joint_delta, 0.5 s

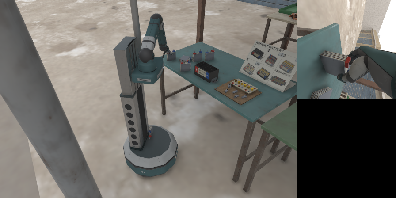R joints -89 55 103 -35 -62, 96 654 919, 54 52 -66, -69 72 0, 46, tips 15 17 124, 21 77 126, 4 78 125. Torso joints 730. Base. Camera 550 -1361 1919, -28 74 -61, 95 29 -9

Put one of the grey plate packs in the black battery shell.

R499509496494500490t500505500i500494500m500495500 B500500500
